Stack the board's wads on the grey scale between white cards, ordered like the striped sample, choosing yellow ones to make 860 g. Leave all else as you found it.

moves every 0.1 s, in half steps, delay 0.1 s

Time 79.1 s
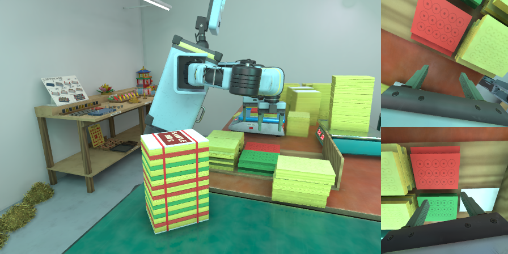C515 R588573507499600498599500486077e544511446 L580573550500600502401500514076e587508625

B465488475
B454484467
B448482463
B446482462
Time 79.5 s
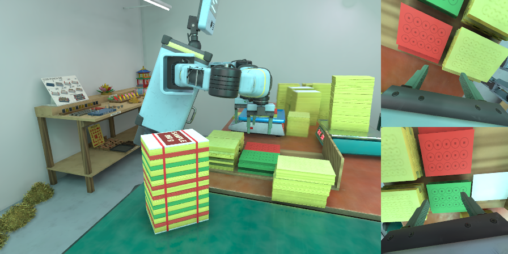C515 R573573498499600498598501480077e521511438 L568573541500600502402499520076e576509614

B450483464
B458486470
B471490479
B485495489
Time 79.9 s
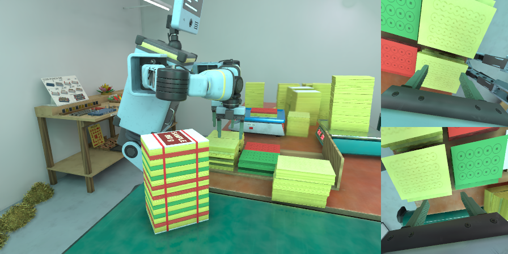C515 R536573482499600498595500469077e483511429 L536573525501600502405500532076e557508598

hold
hold
hold
hold
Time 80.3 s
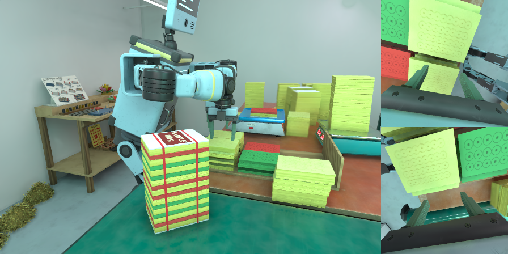C515 R531573480499600498594500467077e476511428 L532573523501600502406500533076e553508595

hold
hold
hold
hold
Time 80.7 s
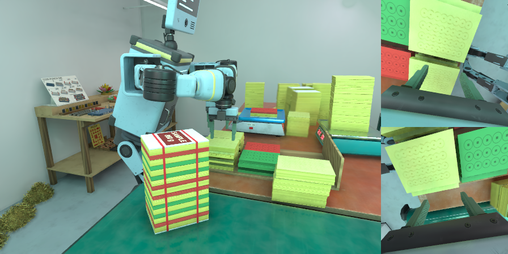C515 R531573480499600498594500467077e476511428 L532573523501600502406500533076e554508595

hold
hold
hold
hold
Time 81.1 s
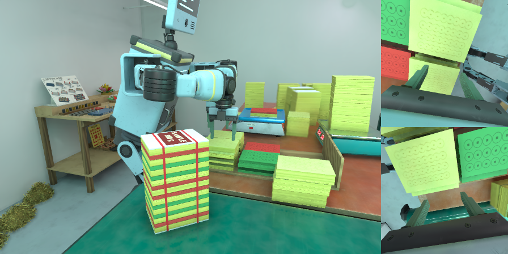C515 R531573480499600498594500467077e476511428 L532573523500600502406500533076e553508595

hold
hold
R502500502
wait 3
R490486502500516500497 L516486504500516500500
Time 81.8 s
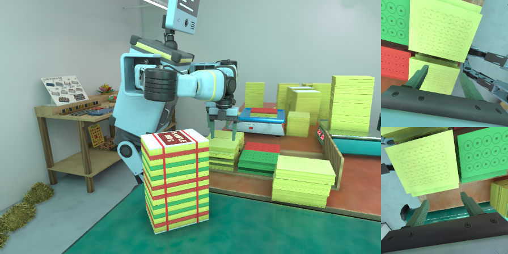C515 R531573480499600498594500467077e476511428 L532573523500600502406500533076e553508595

R482474506500530500500 L534474509500530500497
R484474512500534500500 L544474511500534500500
R486480518500536500500 L546480511500536500500
R490484522500536500500 L548486511500536500500
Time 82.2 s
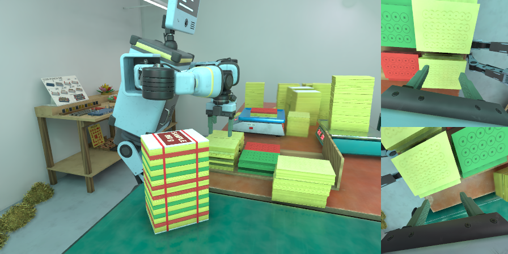C515 R528568482499600498585500447074e475510428 L539568525501600502415500553073e555506598

R489488526500536500496 L550490509500536500497
R491492530500536500500 L552492509500536500500
R493494532500534500500 L550492507500536498500
R495496534500534500500 L550496505500534498500
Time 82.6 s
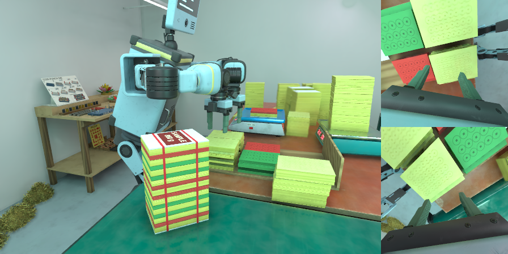C515 R526566488498600499567500426070e478510429 L550566527501600502433499574070e556506602

R495498534500536500497e528494511 L550498503500534500496
R495500538500536500500e532494513 L548500501500536500500
R497502540500536500500e536498517 L548502501498536500500
R499504542500536500500 L546504497498536500500
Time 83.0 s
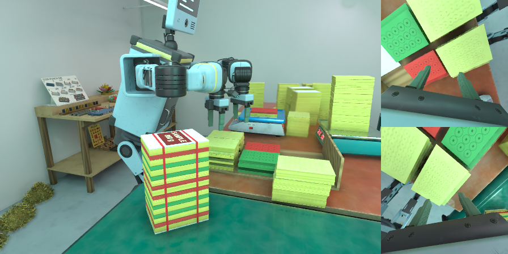C515 R525566496498600499545500411067e484509431 L561566528501600501455500589066e557506604

R501506544500534500497 L544506495500536498497
R501510546500536500500 L540510493500536498500
R501510546500536500500 L538512491500536500500
R501514546500536500500 L534514487500536500500
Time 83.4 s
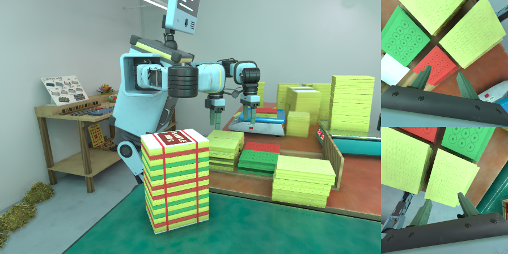C515 R525567506498600499520500402064e493510436 L570567526502600500480500598063e556507602

R503518544500536500497 L530516485500536498497
R501524542502536500500e535510527 L524524481500534498500
R499526538502532498500 L518528478500532500500
R500516524500520498500 L510518486500520500500
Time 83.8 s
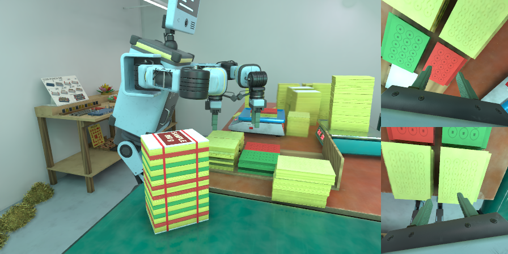C515 R525572515498600500492500400061e502513442 L576572523501600500507500600060e554510597

R500506508 L504504494
hold
hold
B500500499
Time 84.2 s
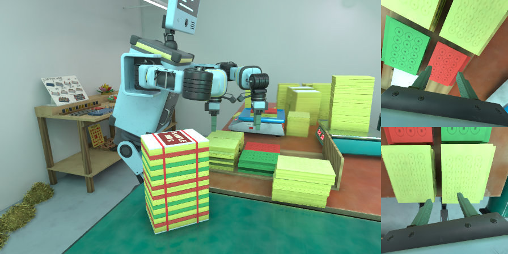C515 R525573517498600500487500401061e505514444 L577573521502600500513500599060e553512594

B498500489
B494501472
B489501456
R496498500 B487501447
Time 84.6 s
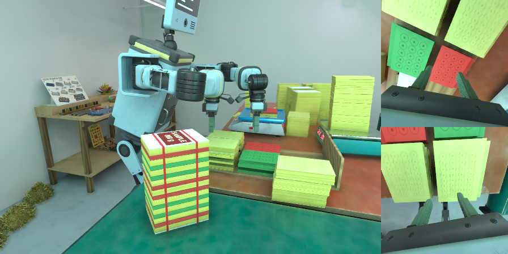C515 R521573514498600500481500402061e499514442 L573573515501600500518500598060e553512591

B487502446
B489502453
B493501469
hold
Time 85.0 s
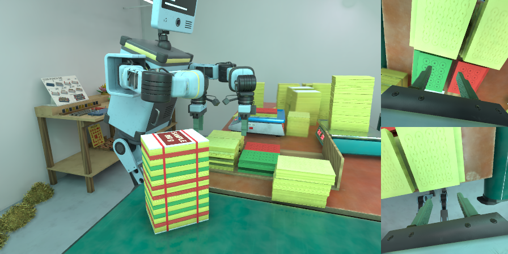C515 R506573506498600501467500406061e472514438 L557573499502600500533500594060e549512577

hold
B500500500
hold
hold
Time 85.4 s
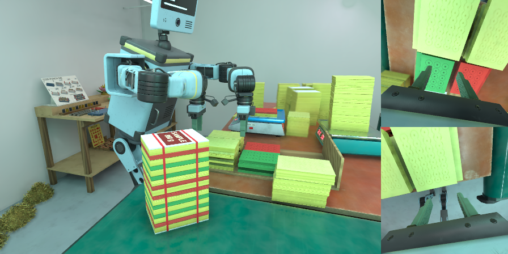C515 R505573505498600501466500406061e469514438 L557573498502600500534500594060e549512575

hold
hold
hold
hold
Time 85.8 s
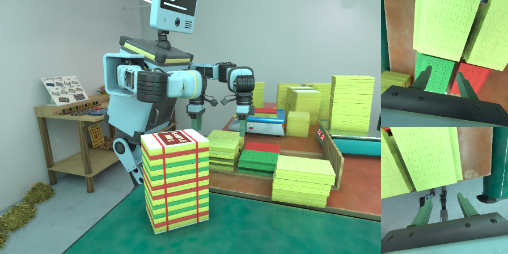C515 R505573505498600501466500406061e469514438 L557573498502600500534500594060e549512575

R502536496 L496534500
R504570492 L494568502500502500500
R504568494 L496570500
R504548496 L498548500
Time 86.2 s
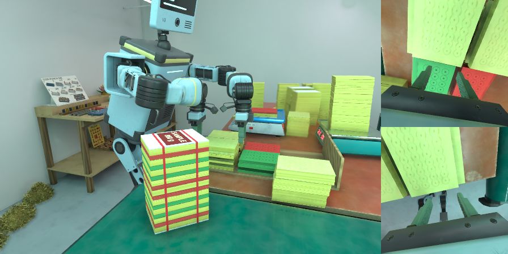C515 R505583504498600501466500406061e468518438 L556583498501600500535500594060e548516575

R512526496 L488526506
R520508492 L478508510
R522500492 L478500510
R524496492500502498500 L476498508
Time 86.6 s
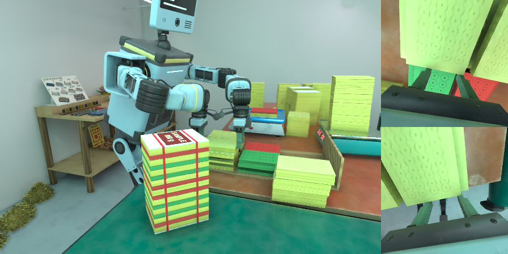C515 R507588504497600501466500406061e468522439 L554587500503600499534500594060e548519575

R524482498 L478484508
R524464510498506494500e520478508 L486470514502508504500
R531456537498510494500e546476523 L499462534502510504500
R541458563498512496500e569482539 L513462554502512504500
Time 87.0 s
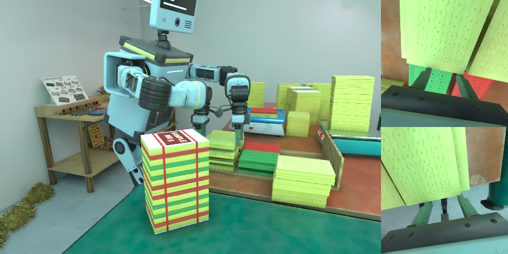C515 R509584505497600502465500406061e470520440 L553584501504600499534499594060e550517578

R546462579498510498500e581488556 L523464570502512504500
R546464583498510496500e579486564 L526466577500510504500
R546466587498510496500 L526470579500510504500
R544470587500508498500 L528474581502508504500
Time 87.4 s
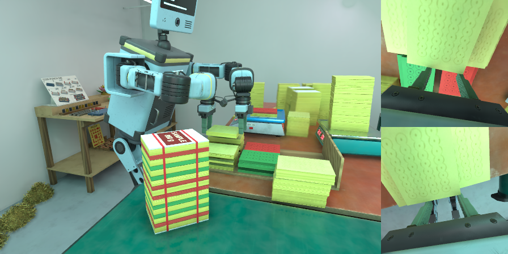C515 R518576523498600501458500409061e486517451 L560575517503600499541500591060e559512592

R546470587500508498500 L530472581502508504500
R546472587500508498500 L530474581502508502500
R546472589500508496500 L532476583502508502500
R544474589500506496500 L532476585502506502500
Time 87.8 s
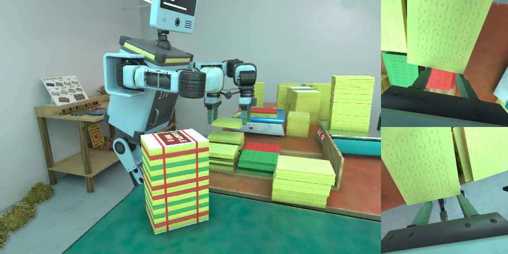C515 R527570543497600501454500411061e501516468 L568570534503600499546500589060e565508610

R544474589500506498500 L532474585502506502500
R544474587500506498500 L532476583500506502500
R544476583500506498500 L532478581500506502500
R538478575 L529480573
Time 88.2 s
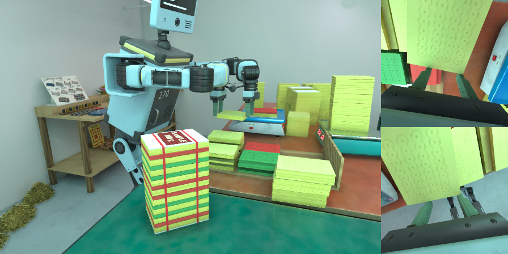C515 R536565562497600501450500413061e510513487 L577565552502600499550500587060e567506627

R525486545 L515488544
hold
L496498500
hold
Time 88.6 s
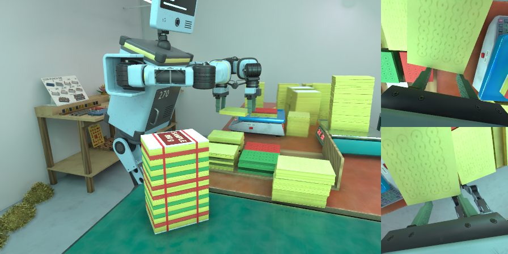C515 R540563570497600501449500414061e513511498 L580562560502600499550500586060e566505637

hold
R506498500
B500501500
B502504502
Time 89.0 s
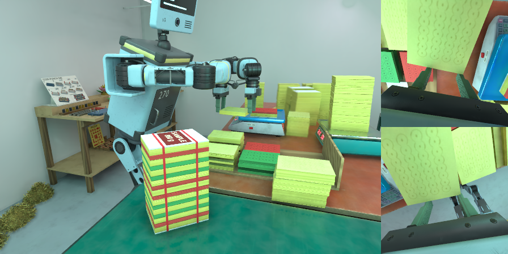C515 R540563570498600501450500414061e513511498 L580562560502600499550500586060e566505637

B503509504
L496502502 B505514507
B507518509
B509522511
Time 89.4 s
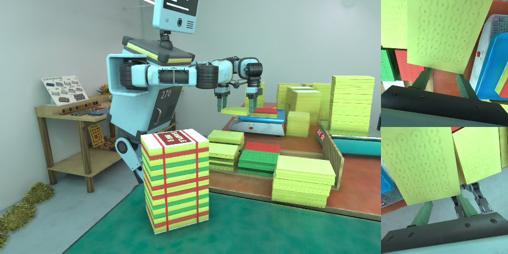C515 R543563575498600501451500413061e517511502 L584562565503600499549500587060e568505641

B510526513
B511529515
B511532516
B512534516
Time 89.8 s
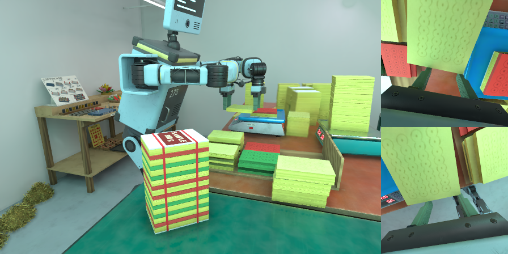C515 R552563588497600501454500411061e528511513 L593562580503600499545500589060e574505654

B513536517
B514537518
B513537518
B513536518
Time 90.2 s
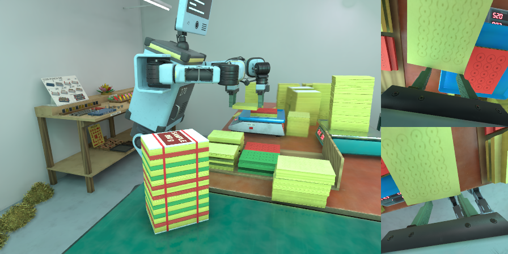C515 R563563606497600501459500409061e543511529 L605562600503600499541500591060e581505673

B513535518
B513534517
B511531515
B510528514
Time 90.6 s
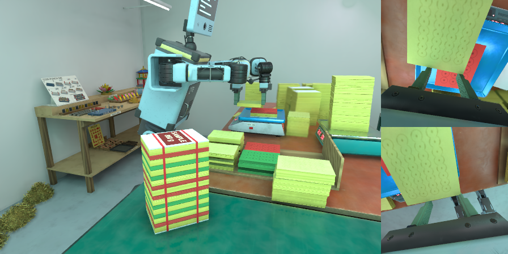C515 R573563624497600501464500407061e557511547 L615562621503600499536500593060e587505692

B509525512
B508521510
B506516508
B505512506
